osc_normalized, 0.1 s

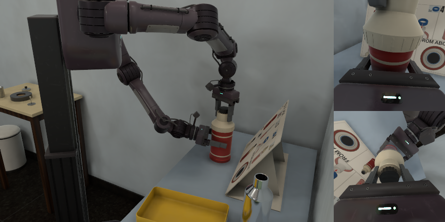R 556 -31 207, 0 0 -100, -41 91 0, 58. L 568 -36 92, 91 -39 -15, -40 -92 0, 90. Base. Camera 103 -1059 682, 18 91 -38, 98 -19 1

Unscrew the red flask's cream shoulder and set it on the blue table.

[0.002, -0.005, 0.001, -0.001, -0.001, 0.346, 0.15, 0.001, 0.001, 0.000, -0.001, 0.000, -0.028, -0.44, 0.000, 0.000, 0.000]
